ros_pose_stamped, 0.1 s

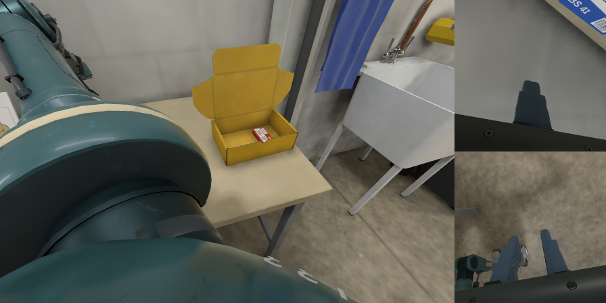R 410 -331 131, 18 1 -98, 2 -100 0, 29. L -1 976 157, -16 88 -45, -98 -19 -2, 0. Base. Head 54 44. Camera 78 66 443, 42 58 -69, 81 -59 0
right_pose: {position: {x: 0.4101, y: -0.3315, z: 0.1309}, orientation: {x: -0.996, y: -0.011, z: -0.091, w: 0.002}}
right_gripper: {position: 0.0289}
left_pose: {position: {x: -0.0011, y: 0.9762, z: 0.1569}, orientation: {x: -0.658, y: 0.538, z: 0.399, w: 0.343}}
left_gripper: {position: 0.0000}
base: {forward: 0.0000, left: 0.0000, turn_left: 0.000}
head: {pan: 0.943, tilt: 0.768}

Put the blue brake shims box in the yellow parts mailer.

right_pose: {position: {x: 0.4101, y: -0.3315, z: 0.1049}, orientation: {x: -0.996, y: -0.011, z: -0.091, w: 0.002}}
left_pose: {position: {x: -0.0017, y: 0.9754, z: 0.1309}, orientation: {x: -0.657, y: 0.539, z: 0.399, w: 0.343}}
base: {forward: 0.0000, left: 0.0001, turn_left: 0.000}
head: {pan: 0.941, tilt: 0.768}
